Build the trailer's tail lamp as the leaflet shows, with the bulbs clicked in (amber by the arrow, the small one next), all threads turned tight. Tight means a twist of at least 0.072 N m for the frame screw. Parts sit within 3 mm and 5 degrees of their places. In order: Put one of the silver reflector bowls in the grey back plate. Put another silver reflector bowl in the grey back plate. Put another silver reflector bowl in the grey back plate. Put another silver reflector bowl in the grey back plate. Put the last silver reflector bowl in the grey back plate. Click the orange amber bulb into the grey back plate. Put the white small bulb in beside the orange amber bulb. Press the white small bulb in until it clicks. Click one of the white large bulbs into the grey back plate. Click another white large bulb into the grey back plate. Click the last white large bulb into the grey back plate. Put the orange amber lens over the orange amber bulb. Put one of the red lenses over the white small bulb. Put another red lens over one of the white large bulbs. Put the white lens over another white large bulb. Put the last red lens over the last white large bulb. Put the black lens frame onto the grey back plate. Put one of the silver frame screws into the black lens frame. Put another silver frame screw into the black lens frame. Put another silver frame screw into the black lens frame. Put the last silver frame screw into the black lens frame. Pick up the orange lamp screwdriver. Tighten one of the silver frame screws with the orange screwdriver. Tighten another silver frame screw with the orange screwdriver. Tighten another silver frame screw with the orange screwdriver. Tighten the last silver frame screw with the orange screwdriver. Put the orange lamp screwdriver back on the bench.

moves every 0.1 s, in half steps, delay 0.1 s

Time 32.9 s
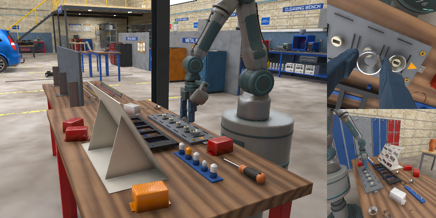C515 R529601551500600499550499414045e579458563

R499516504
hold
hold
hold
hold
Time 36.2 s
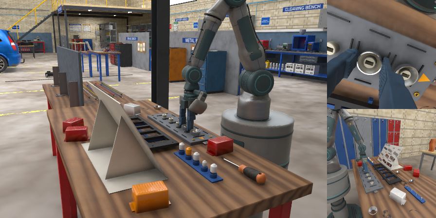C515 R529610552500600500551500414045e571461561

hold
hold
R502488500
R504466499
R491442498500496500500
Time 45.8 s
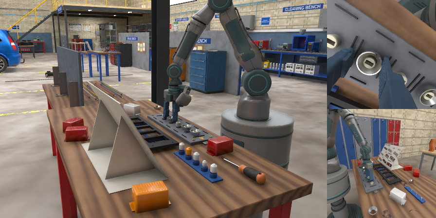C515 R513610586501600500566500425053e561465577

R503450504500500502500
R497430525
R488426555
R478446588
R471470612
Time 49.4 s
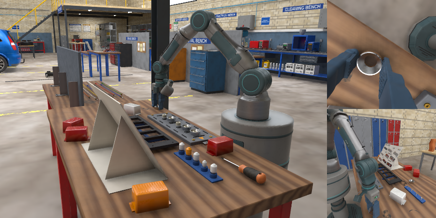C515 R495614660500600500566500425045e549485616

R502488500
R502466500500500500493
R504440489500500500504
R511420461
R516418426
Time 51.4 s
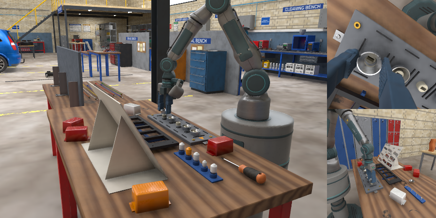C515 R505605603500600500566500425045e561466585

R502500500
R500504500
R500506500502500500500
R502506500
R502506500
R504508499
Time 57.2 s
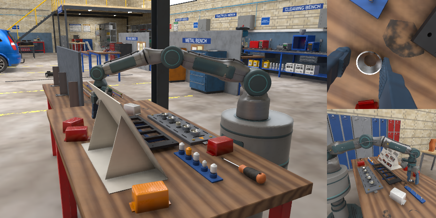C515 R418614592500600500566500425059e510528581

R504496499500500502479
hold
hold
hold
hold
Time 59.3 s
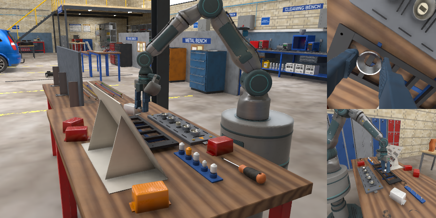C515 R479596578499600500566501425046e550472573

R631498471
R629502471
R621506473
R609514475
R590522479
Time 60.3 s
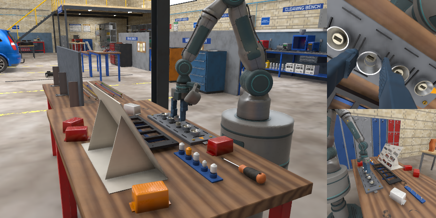C515 R521605569500600500566500425046e572460569

hold
hold
R502500502
R500504502
R502506502
R502508502
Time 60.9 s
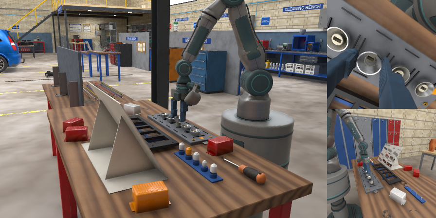C515 R521605569500600500566500425046e571460569

R502508502
R502508500
R502506500
R504508497
R504508499
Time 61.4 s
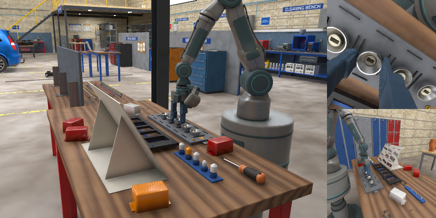C515 R521608569500600500566500425046e569461569

R504508499
R504508499
R504508499
R502498500
hold
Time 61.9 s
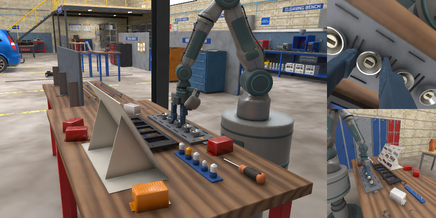C515 R521610569500600500566500425046e566462569

hold
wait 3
R504496499500500502510
R504498499500500502507
hold
hold
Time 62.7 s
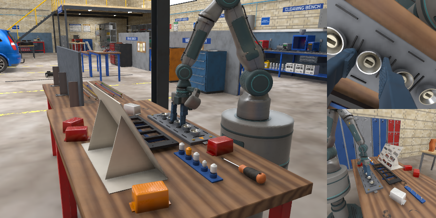C515 R521610569500600500566501425053e567462569

hold
R502482498
R504460497500502500500
R504430487500510500500
R505408473500522500500
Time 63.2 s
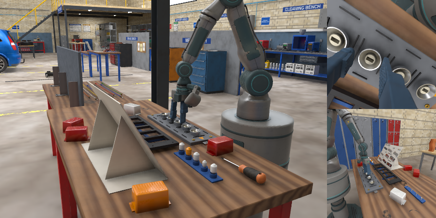C515 R521605569500600500565501424053e571461569

R500412439500534500500
R499436402500542500500
R497466376498546498500
R499486366498550498500
R500496364498554498500
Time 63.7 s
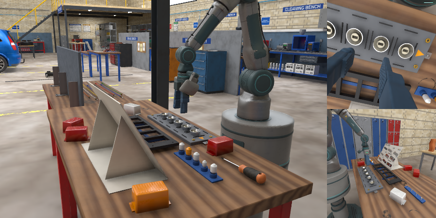C515 R521589548500600501537501407053e585456565

R500498364498556500500
R500498364496558501500
R500500364496558501500
R500500364496556501500
R498502362496554501500
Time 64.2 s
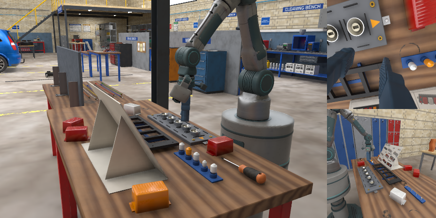C515 R520589514500600502489502401053e579459552

R499504366496550501500
R500510372496546499500
R501518390496538499500
R501528410498528500500
R501534441498520500500
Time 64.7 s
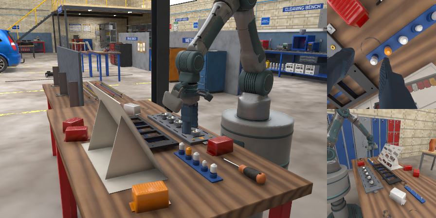C515 R519592484500600501452501412053e573466536

R500536469498514500500
R500526490
R500512500
R500502502498500500500
hold
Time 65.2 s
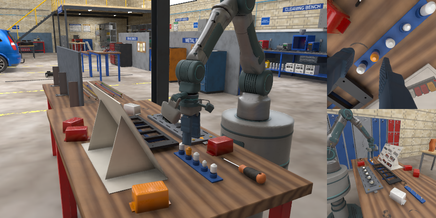C515 R519598477500600501445501417053e569471529

hold
hold
hold
R501498504
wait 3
R503512506500500500478
R505528507
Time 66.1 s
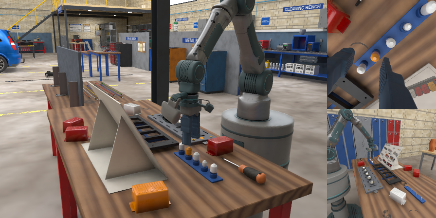C515 R519598478500600501445500417053e568471528

R505540507
R503538504
R503532506
R503520506
R503508506
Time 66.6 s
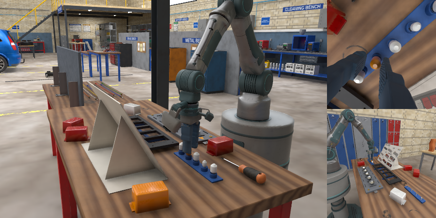C515 R520607478500600501445501417031e566474526

hold
hold
hold
R500498502498500500479
hold
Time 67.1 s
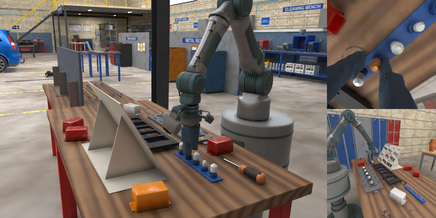C515 R520608479500600501445501417031e565474525

hold
hold
hold
hold
R502494502
R502474502
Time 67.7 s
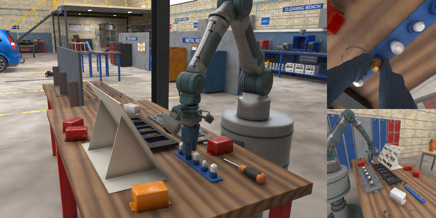C515 R520608479500600500445500417019e565474526

R501448506502500500500
R503420518
R507408535
R516426572
R525456607500500500500
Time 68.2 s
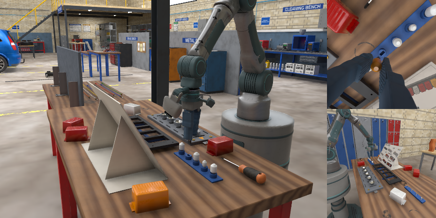C515 R521592483500600500445500417019e571468533

R527480627498500500500
R527490631
R529498631500500502500
R529504629
R528512625
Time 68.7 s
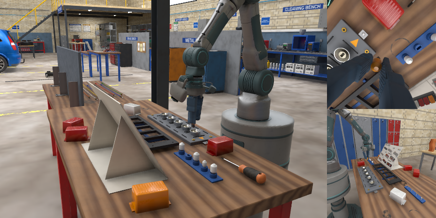C515 R528589517498600498445497417019e585457555

R526522613502500500500
R521538590
R514548562
R509548535
R503538516500500502500
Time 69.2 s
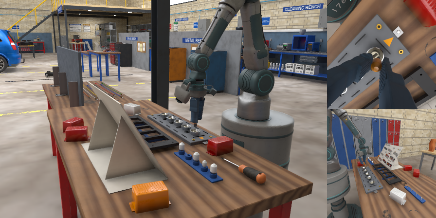C515 R533599537499600498445498417019e584457560

R503522506
hold
hold
hold
hold
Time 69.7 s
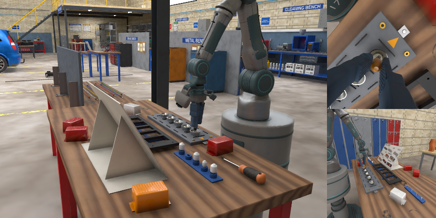C515 R533602538498600498445497417019e582457559

hold
R502498500
R502498498
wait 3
R502500502
R502502502
R502506500
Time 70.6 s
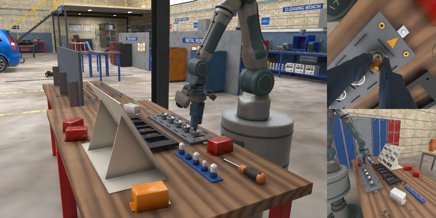C515 R533602537498600498445497417019e582458559

R502506500
R502508500
R502508502
R502510502
R502510502
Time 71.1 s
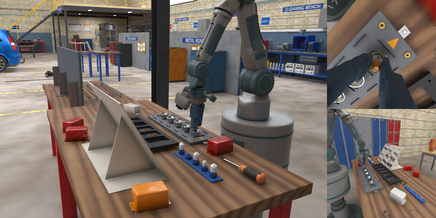C515 R533604537498600498445497417019e580458558

R502508500
R502506500
R502508500
R502512500
R502514500
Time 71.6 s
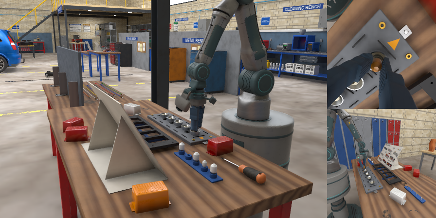C515 R533606537498600498445498417019e578459557

hold
R502510500
R502506500
R502502500
R502498500
R502496500
hold
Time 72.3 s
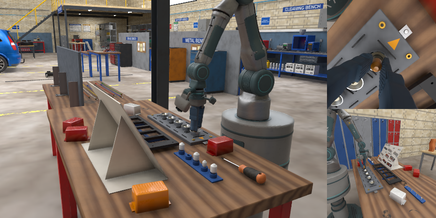C515 R533606537498600498445498417019e578459557

hold
R502494500500500500510
R502494500500500500509
hold
hold
R502486502
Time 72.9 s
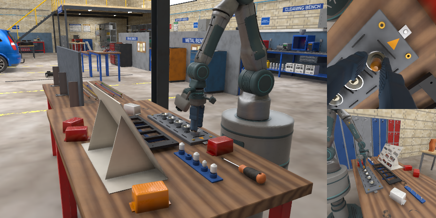C515 R533605537498600498445497417028e578459557

R502464500
R501440484
R500424459
R498430425
R498452394
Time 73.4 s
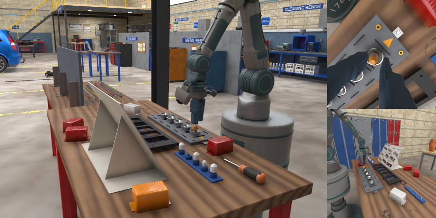C515 R533595534498600498445497417028e587456560

R500478374502500498500
R501492365
R501498365
R501500365498500498500
R501500365
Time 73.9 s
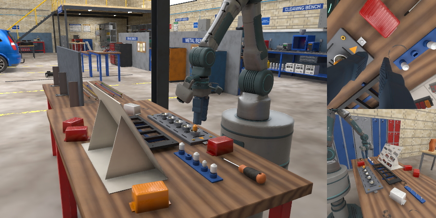C515 R532588500498600500445500417028e583460546

R499502366498500498500
R499504370
R500510376498500498500
R501516390
R499526409
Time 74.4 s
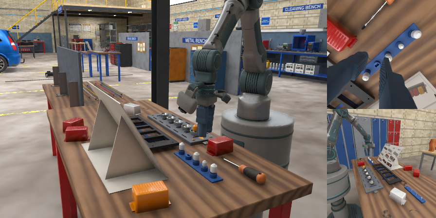C515 R531590468500600501445500417028e577469526

R498534437
R500538467
R500530490
R500514500
R501502504500500500500
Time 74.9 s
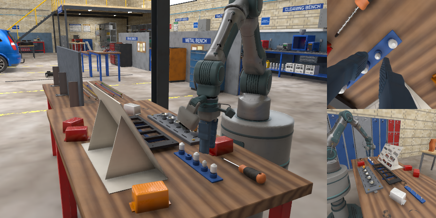C515 R531597456500600500445500417028e573474518

hold
hold
R500498502
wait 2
R499496504
hold
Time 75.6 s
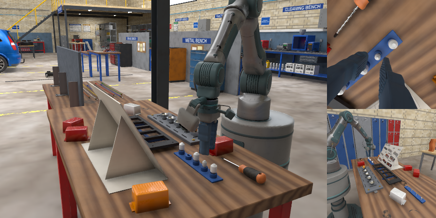C515 R531598456500600501445500417028e573475518

hold
hold
R500516502500500500497
R500536502498500500497
R501550504498500500497
R501546504
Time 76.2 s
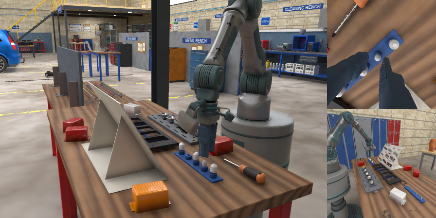C515 R531601456500600500445500417025e572476517

R503536506500500500500
R503522507
R503510507
hold
hold
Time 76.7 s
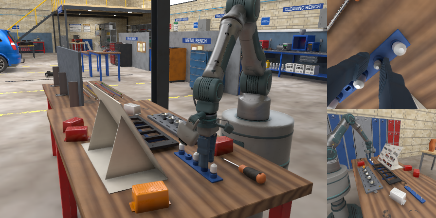C515 R531610457500600500445500417025e570479514

hold
R502498502500500500483
hold
hold
R501498504
R501484504
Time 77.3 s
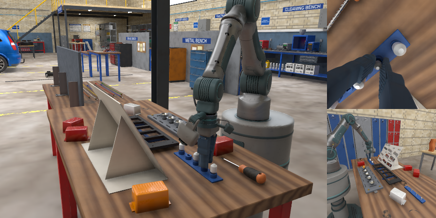C515 R531610457500600500445500417013e570479514

R501462504500500500495
R500430510
R500404522
R496406552
R493430591500500500500
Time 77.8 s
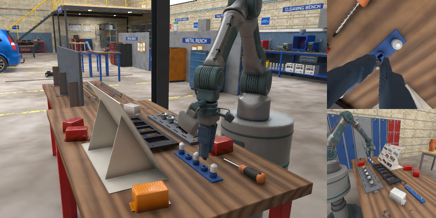C515 R531598459499600500445499417013e574473520

R491462622500500500500
R491482634498500500500
R492494638
R492498638500500502500
R492498636
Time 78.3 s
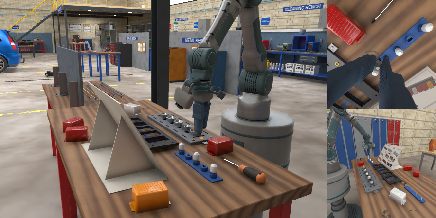C515 R529588490499600497445497417013e581461544

R492498636500500502500
R492498636
R492498638500502502500
R492500638
R492502638502500502500
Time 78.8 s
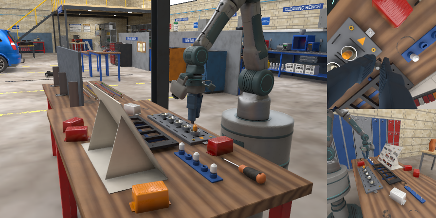C515 R527588524498600495444495417013e588456560

R491508632502500502500
R492518626502500502500
R495536601
R496554566
R500560531
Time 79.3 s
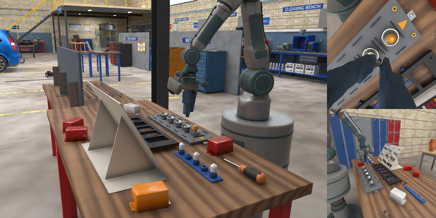C515 R525592551497600494445494417013e588456566

R500552510
R502534502500500502500
hold
hold
hold
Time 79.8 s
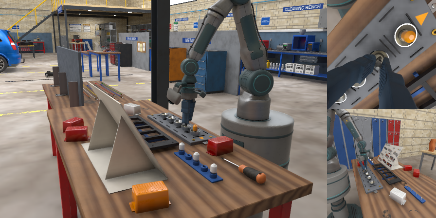C515 R525603555497600496445494417013e577458565

hold
hold
R502498498
hold
hold
hold
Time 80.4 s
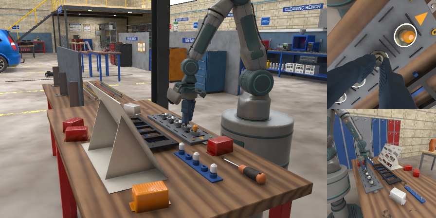C515 R525603555497600496444494417013e577458565

R502500500
R502502498
R502506498
R502508498
R504510499
R504510499
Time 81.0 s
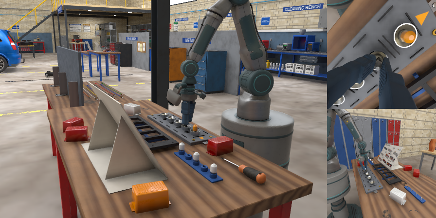C515 R525605555497600496444495417013e575459565

R502510500
hold
hold
hold
hold
R502498500500500500518
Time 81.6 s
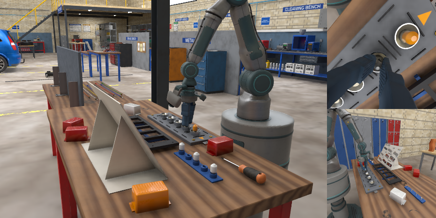C515 R525606555497600496444494417013e574460565

hold
hold
hold
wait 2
R502494500
R502484500502500500500
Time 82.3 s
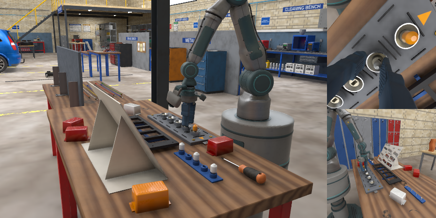C515 R525606555497600496444495417031e574459565

R502474500504500497500
R505470505506500497500
R509472513506500497500
R511486516504500497500
R511500514504500497500
